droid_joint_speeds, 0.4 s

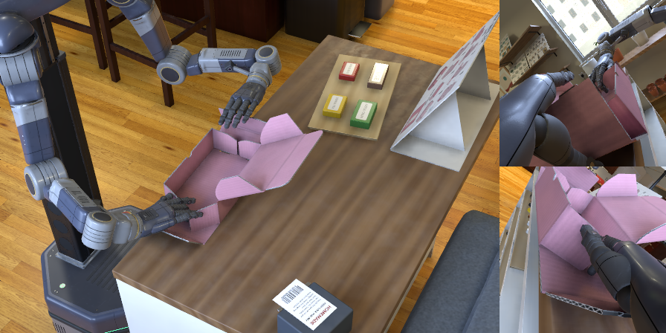R joints 43 25 -19 74 69 -96 -83, 481 -228 -1, 13 38 -92, 36 84 40, 0, tips 57 103 75, 20 134 106, 6 93 126, -30 129 111, -41 122 85. L joints 29 26 -18 74 87 -97 -83, 474 108 68, 8 -65 -76, -8 75 -65, 96, tips 11 1 124, 24 -132 109, 4 -139 114, -15 -134 108, -33 -118 92. Torso joints 605. Base. Camera 1286 -1171 1320, -38 63 -68, 87 48 -4

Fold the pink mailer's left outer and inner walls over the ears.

[0.00, 0.00, 0.00, 0.00, 0.00, 0.00, 0.00, 1.00, 0.000, 0.000, 0.000, -0.002, 0.033, -0.034, -0.013, 0.014, -0.007, 0.000, 0.000, 0.000, 0.000, 0.000, 0.000, -0.20, 0.03, -0.02, -0.01, 0.14, 0.10, 0.05, 0.00, -0.005, 0.015, -0.004, 0.002, -0.002, -0.003, 0.000, 0.000, 0.000, 0.000, 0.000, 0.000, -0.002, 0.000, 0.000, 0.000, 0.000, 0.000, 0.000]
